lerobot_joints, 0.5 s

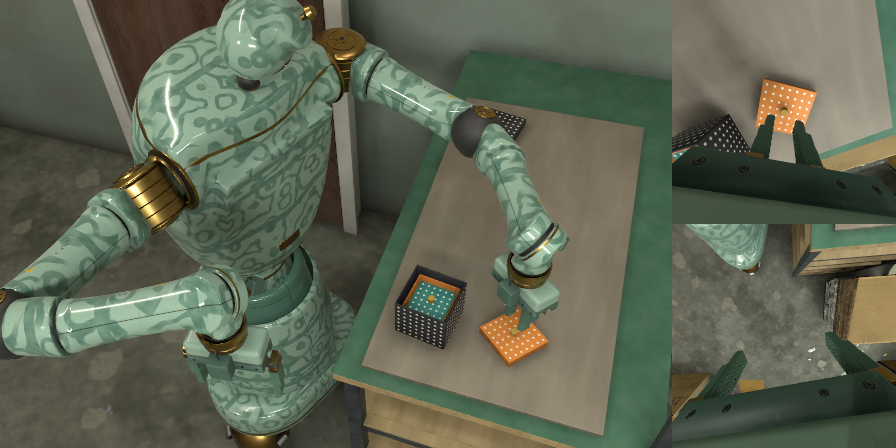R joints 141 74 -112 123 -114 118 -112, 418 -340 190, 0 1 -100, 87 50 1, 110. L joints 95 10 -73 56 115 -120 -24, 645 88 81, 0 -1 -100, 95 -32 0, 26. Torso joints 206. Camera 927 -596 1121, -48 46 -74, 74 67 -7
{"right_j1.pos": 141.0, "right_j2.pos": 74.2, "right_j3.pos": -111.8, "right_j4.pos": 123.3, "right_j5.pos": -114.2, "right_j6.pos": 117.7, "right_j7.pos": -111.5, "right_grip.pos": 100, "left_j1.pos": 95.1, "left_j2.pos": 10.0, "left_j3.pos": -73.0, "left_j4.pos": 56.3, "left_j5.pos": 115.1, "left_j6.pos": -120.0, "left_j7.pos": -23.8, "left_grip.pos": 24, "t1.pos": 206.2}

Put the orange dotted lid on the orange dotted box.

{"right_j1.pos": 140.9, "right_j2.pos": 74.2, "right_j3.pos": -111.8, "right_j4.pos": 123.3, "right_j5.pos": -114.2, "right_j6.pos": 117.7, "right_j7.pos": -111.5, "right_grip.pos": 100, "left_j1.pos": 92.8, "left_j2.pos": 9.9, "left_j3.pos": -72.8, "left_j4.pos": 55.9, "left_j5.pos": 112.0, "left_j6.pos": -117.6, "left_j7.pos": -26.5, "left_grip.pos": 24, "t1.pos": 206.2}
